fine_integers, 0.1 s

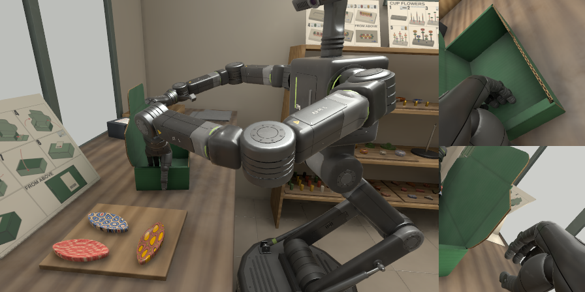R 635 -201 906, 38 43 -82, 54 61 58, 19, tips 15 30 124, 21 64 125, 4 65 125, -12 66 122, -27 67 109. L 543 98 803, 0 15 -99, -5 99 15, 71, tips 15 -1 124, 21 -83 126, 4 -92 124, -13 -93 122, -27 -91 109. Base. Camera 455 761 1167, -10 -93 -35, -99 10 4
63540,-20131,90606,9930,26282,8348,1947,1500,3008,12390,2094,6403,12487,384,6507,12466,-1226,6566,12160,-2707,6750,10931,54271,9823,80321,728,-31306,-2407,7121,1477,-114,12436,2146,-8288,12579,411,-9182,12428,-1261,-9288,12182,-2725,-9093,10854,0,0,0

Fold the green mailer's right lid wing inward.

62014,-17317,90373,9814,26170,8503,2009,1498,2864,12472,2096,6372,12492,381,6516,12469,-1227,6507,12161,-2707,6696,10930,54144,9792,79186,715,-31231,-2770,8607,1484,-109,12436,2049,-10527,12323,409,-9931,12488,-1257,-9310,12181,-2809,-9435,10709,-2,4,-1
